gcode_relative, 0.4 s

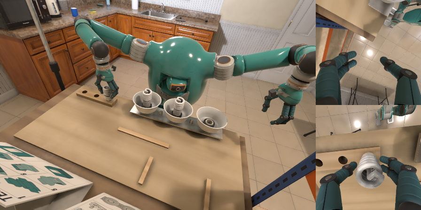R 311 -323 957, 0 1 -100, 13 99 1, 52, tips 0 -35 146, 12 34 147, -12 34 146. L 315 435 1065, -1 0 -100, -94 -34 1, 55, tips 0 36 146, 12 -36 147, -12 -36 146. Base. Camera 878 64 1462, -74 -14 -65, -26 96 9

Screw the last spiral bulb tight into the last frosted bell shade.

T1 G91 G1 X-0.4 Y0.0 Z-11.0 A-0.1 B0.2 C0.0 S19.5
T1 M100 (thumb) 0.0 17.1 -4.9
T1 M100 (index) 0.0 -12.8 -3.4
T1 M100 (middle) 0.0 -12.7 -2.9
T2 G91 G1 X0.0 Y0.0 Z0.0 A0.0 B0.0 C0.0 S55.5
